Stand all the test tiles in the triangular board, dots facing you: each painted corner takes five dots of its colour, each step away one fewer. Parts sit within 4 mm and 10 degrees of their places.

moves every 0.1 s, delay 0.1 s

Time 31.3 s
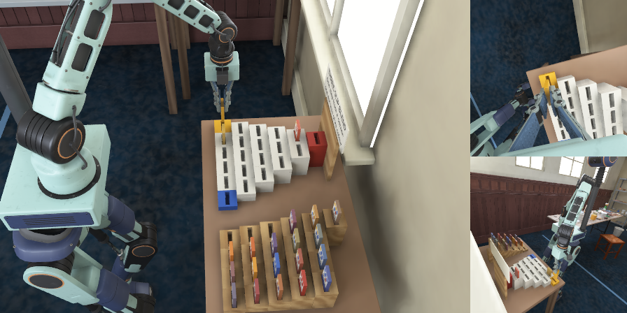C551 R497764506500600500600500507008e439636474

R500506500
hold
hold
hold
R500507500
R500514500500501500500
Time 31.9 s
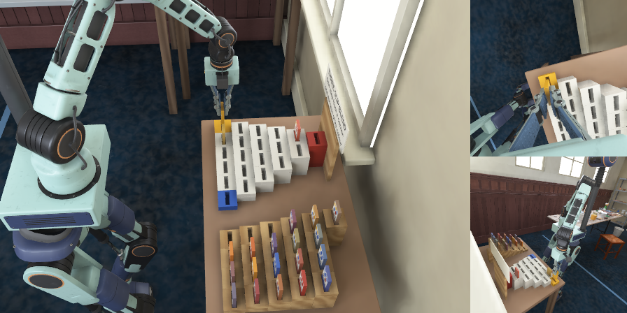C551 R497766506500600500600500507008e440637475

R500518500
R500517500
R500515500
R500511500
R500506500
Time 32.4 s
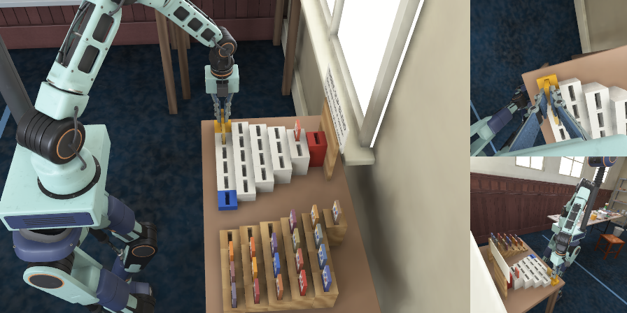C551 R497775506500600500600500506008e443641477

hold
hold
R500500500
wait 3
R500500500500500500518
hold
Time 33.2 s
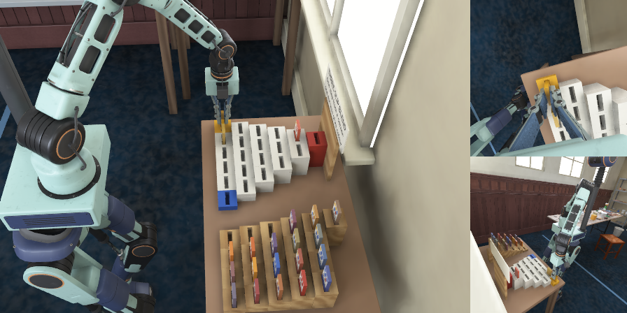C551 R497775506500600500600500506010e444641477

hold
hold
R500498500
R500492500
R500484499
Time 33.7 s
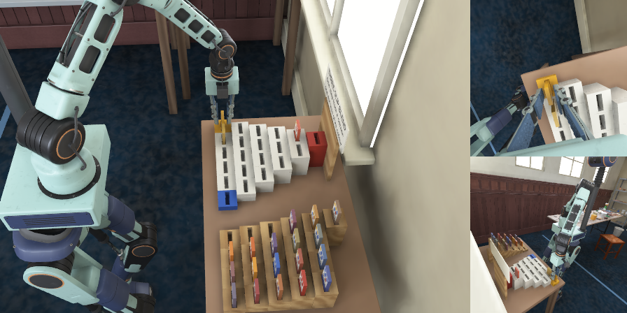C551 R497774506500600500600500506026e443641477

R501475497
R505471491
R511474477
R516480463
R519484455
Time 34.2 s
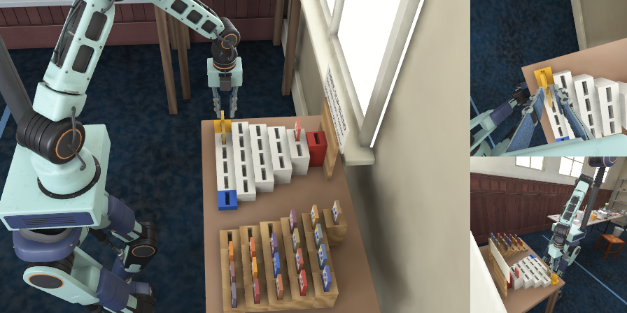C551 R503760494500600500600500506026e442632468

R521487454e508491480
R522488452e508493481
R521489454e509495480
R521490452e510496480
R521491452e511497481
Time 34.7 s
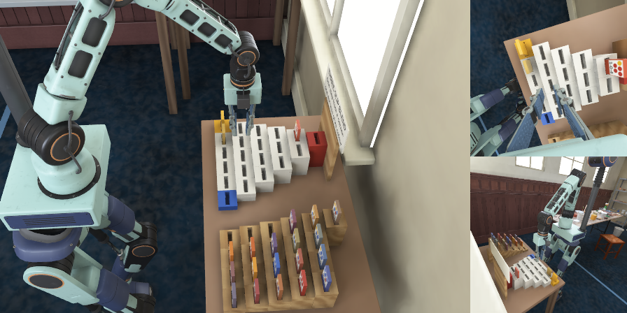C551 R515754468500600500600500506026e447628456

R522491452e512498481
R522491452e512500482
R522491452
R522492452
R522493452
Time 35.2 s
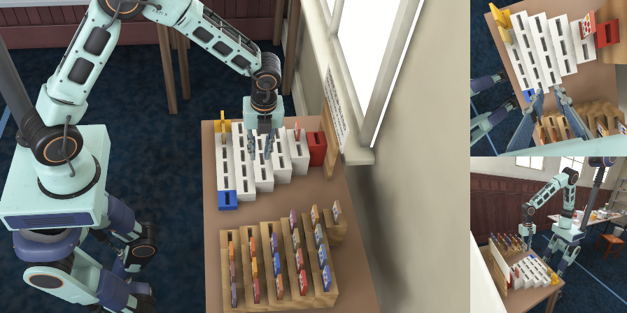C551 R526749444500600500600500506026e454628446

R521494452
R522494451
R522496452e517509483
R522498451e519512483
R520502455e519513482
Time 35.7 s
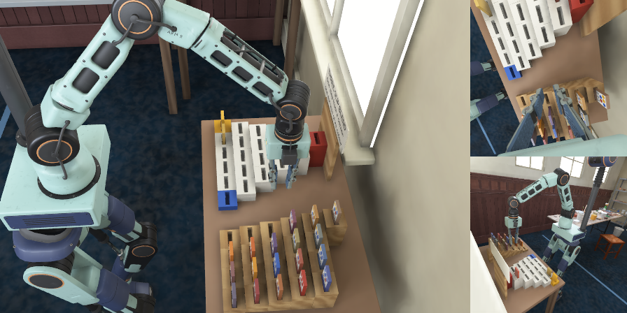C551 R538746417499600500600501506026e464633435

R516508463e517513484
R512512474500500499500e515513488
R506514488
R502512497
R500508500
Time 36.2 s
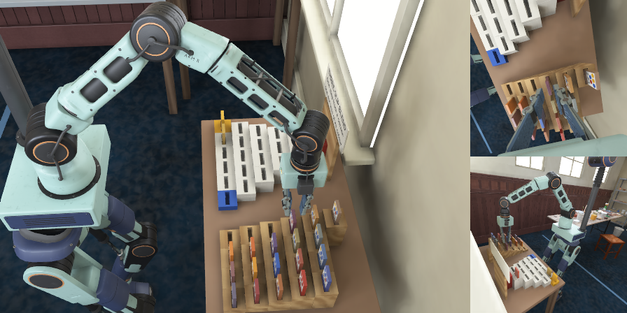C551 R544752406500600500600500506026e471639430

hold
hold
R500500500
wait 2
R500507500
R500514500
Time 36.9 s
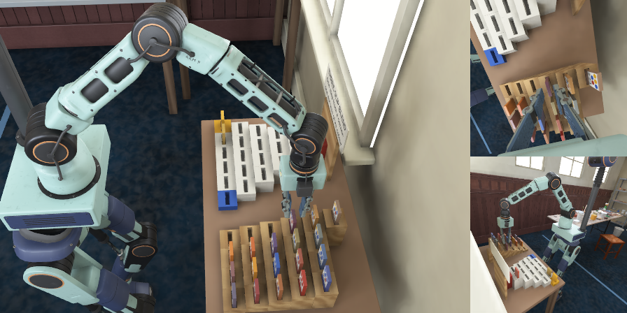C551 R544753406500600500600500506026e471640430

R500519500499500500500
R500520501
R500516501
R500509500
hold
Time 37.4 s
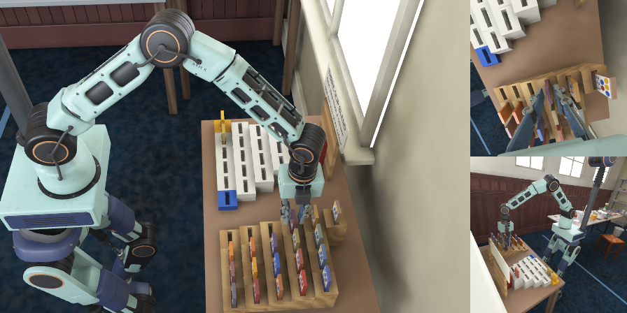C551 R544763406500600499600500506026e475643430

hold
R500500500500500500474
hold
hold
hold
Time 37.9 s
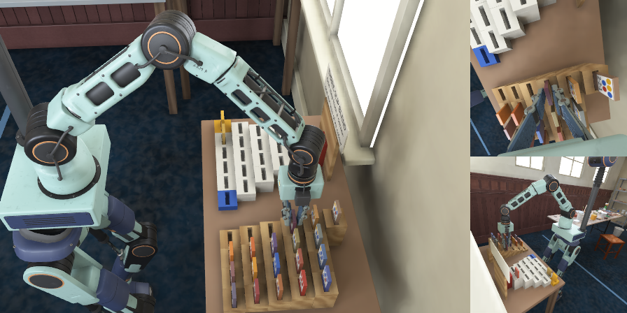C551 R544763406500600499600500506009e475643430

hold
hold
R500499500
R500494500
R500486500
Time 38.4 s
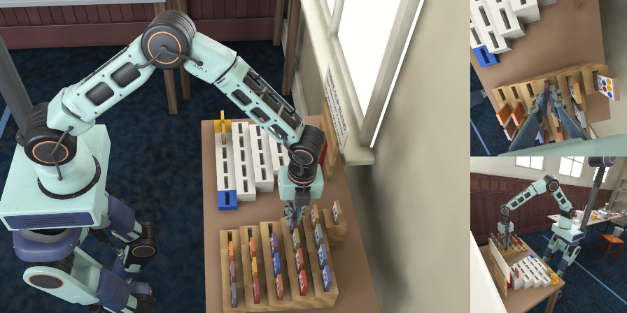C551 R544763406500600499600500506008e474643430

R500475500
R500466502
R499467510e487487507
R499474521e489490512
R499482535e489492517
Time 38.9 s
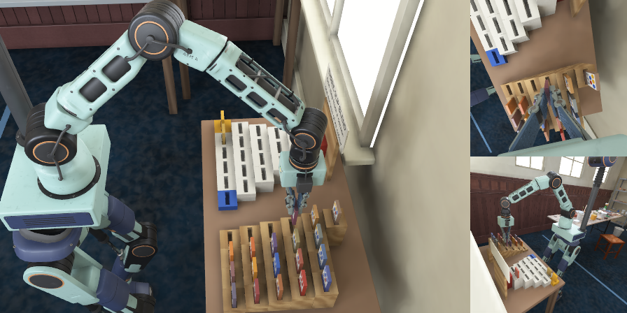C551 R543748409500600499600500506008e468636432

R498489544e490495519
R498494550e491497521
R498498551e493499521
R498501551501500500500e495501520
R498502550e496503520
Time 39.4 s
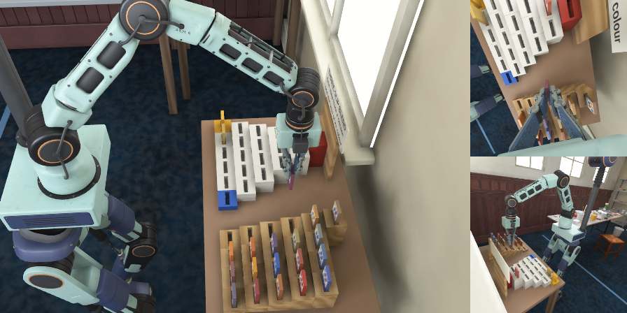C551 R542744434500600499600500506008e463635444

R498505550
R498509546
R498514537
R499517524501500500500
R500517512
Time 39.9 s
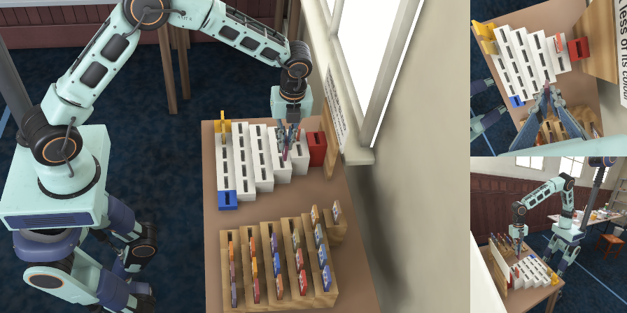C551 R540749458500600499600500506008e463639453

R500513504
R500507500
R500503499
hold
R500500500
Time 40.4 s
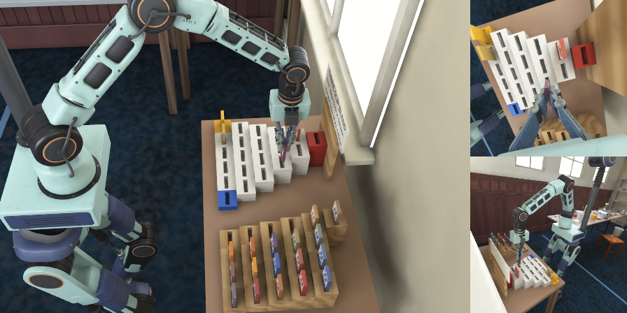C551 R541754459500600500600500506008e464640453

hold
hold
R500507500
R499514500499500499500
R499517500
R499517500
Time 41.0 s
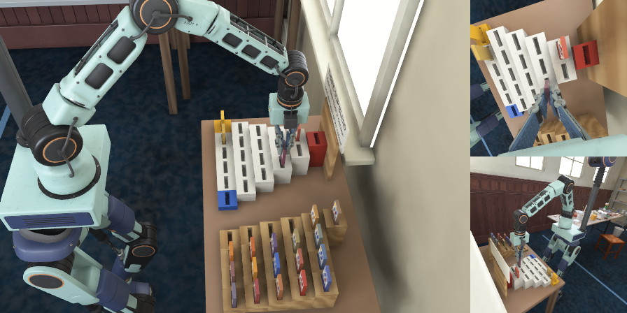C551 R540759459501600499600499506008e465642454

R500515500
R500511500
R500506500
hold
hold
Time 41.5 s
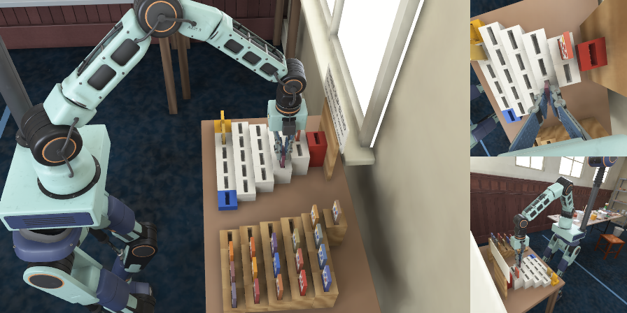C551 R540763460501600499600499506008e467644455

R500500500
hold
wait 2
R500500500500500500518
hold
hold
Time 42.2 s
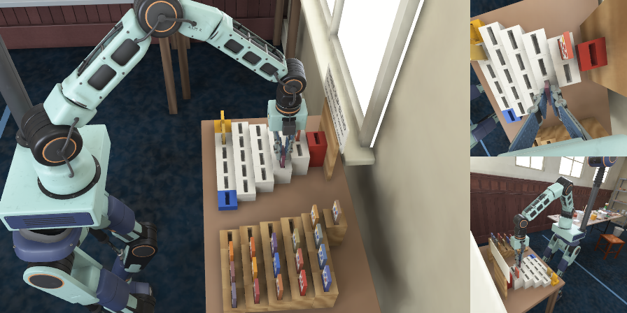C551 R540763460501600499600499506020e467644455

hold
R500498500
R500492500
R500483499
R501472496
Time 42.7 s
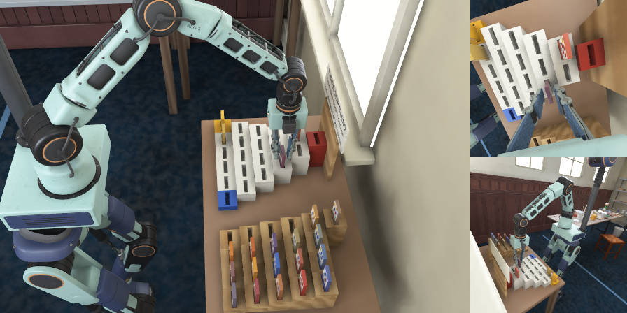C551 R540759459501600499600499506026e465642454

R504468489
R508472473
R512479459
R515483451
R516487448e512503478
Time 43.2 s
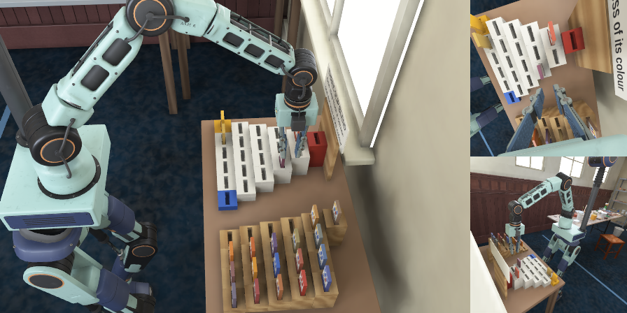C551 R546745440501600499600499506026e465637445

R516491447500499501500e513506479
R516493447e515508477
R516495446500500500500e515510475
R515500449e515513476
R513507459e515514480
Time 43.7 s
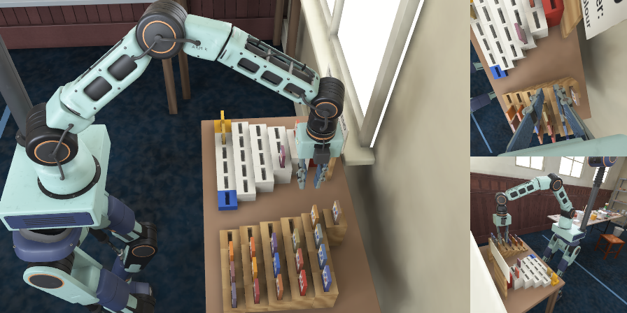C551 R554742414500600500600500507026e473642432

R509513471500500500500e513513485
R505515485
R502514495
R500508501
R500503501
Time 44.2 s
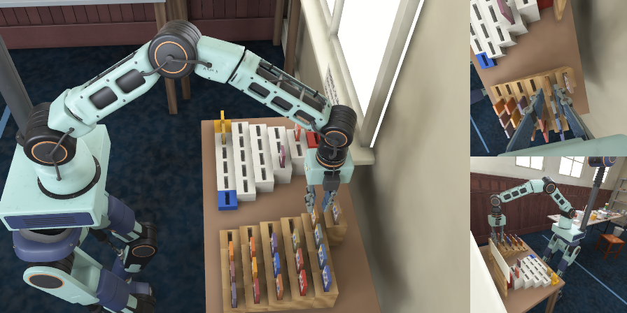C551 R557749406499600500600501507026e478647428

hold
hold
R500508500
R499515500
R499520500499500500500
R500521501
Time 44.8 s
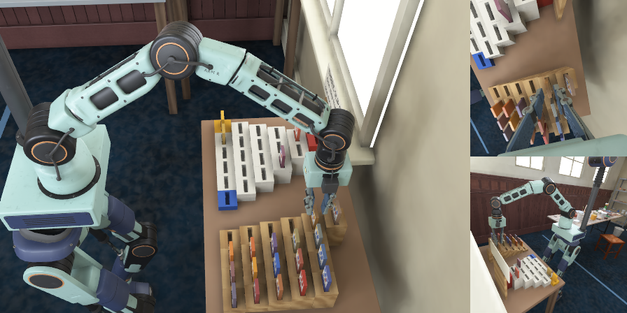C551 R557753406500600500600500507026e479649428

R500516501
R500509500
R500503500
hold
R500500500500500500474
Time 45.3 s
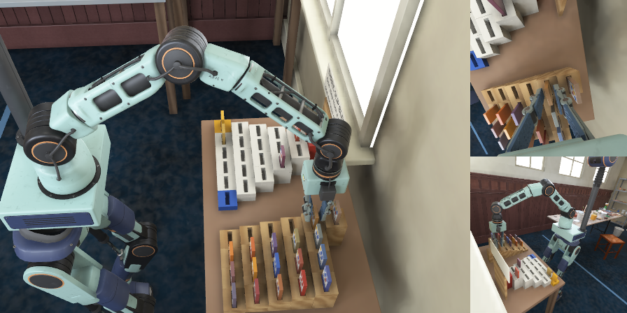C551 R557759407500600499600500507026e480651428

hold
hold
hold
hold
hold
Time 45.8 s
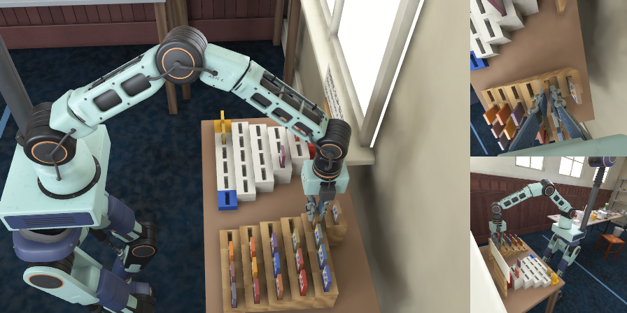C551 R557759407500600499600500507008e480651428

R500499500
R500493500
R500486500
R500474500
R499467502
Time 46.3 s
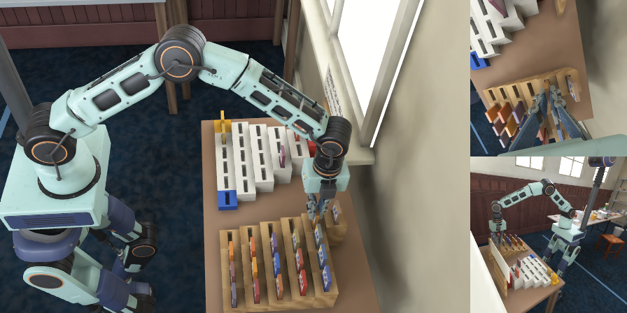C551 R557755407500600499600500507008e479648428

R495469510
R488479521e486484514
R482490533e482483521
R477495542e479481523
R474499546e479483522
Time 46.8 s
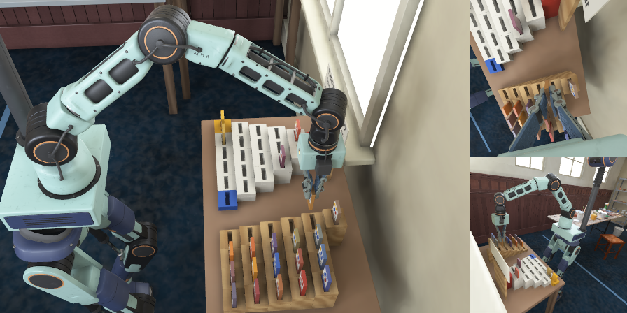C551 R551743417500600499600500507008e469638436

R474502547e479485521
R475504547e481488519
R475505546e482490518
R474505546e482491518
R475506545e483493517
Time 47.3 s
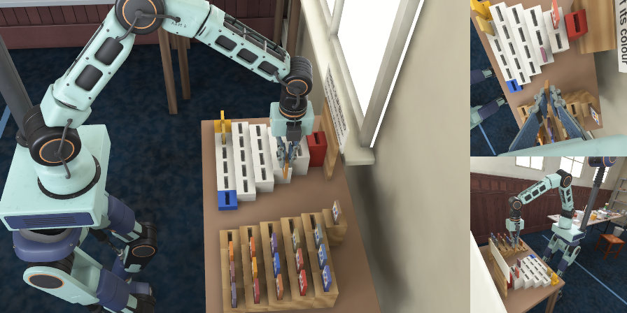C551 R537745443500600499600500506008e458632446

R475507546e484495517
R474508546501500501500e485496517
R475508545
R475510545
R476512544
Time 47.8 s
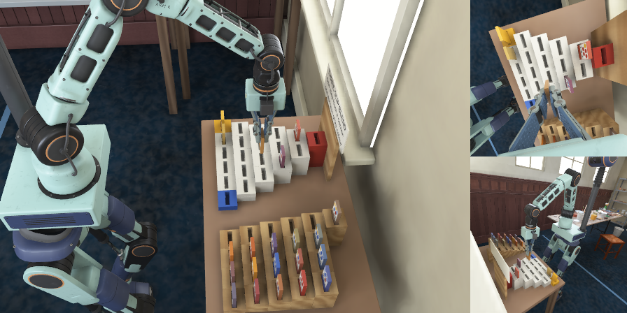C551 R522749468500600499600500506008e450630455

R476515542
R481519534
R487521524
R494518512
R498514504
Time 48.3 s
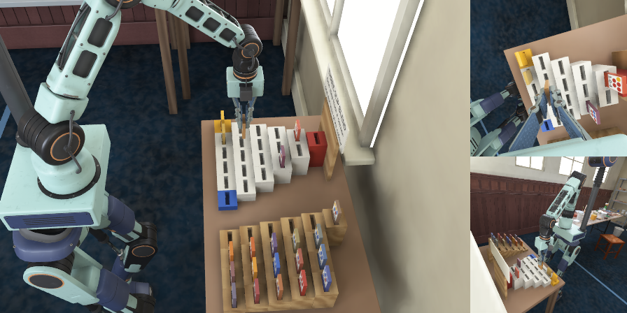C551 R512759486500600499600500507008e448633463

R499509500
hold
R500500500e498501503
hold
R501500500
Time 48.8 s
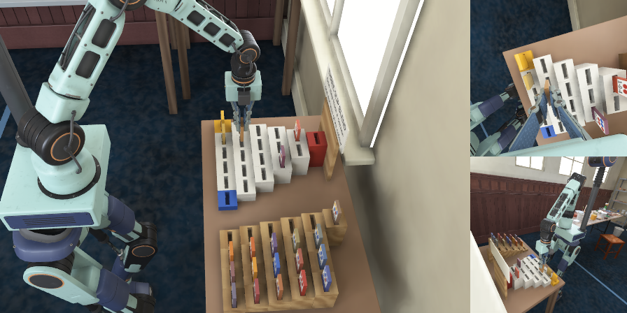C551 R512762486500600500600500506008e449634464

hold
hold
hold
R500507500
R500514500
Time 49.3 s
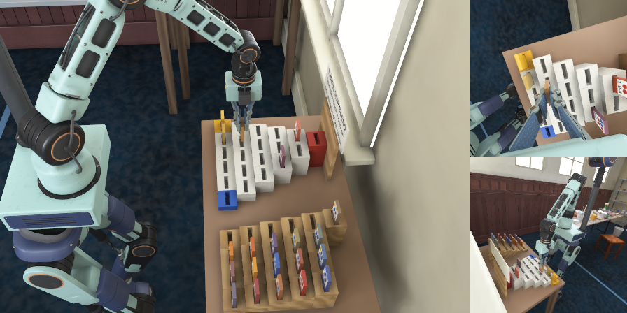C551 R512764486500600500600500507008e449635465

R500517500
R499516500
R499514500
R500511500
R501506500
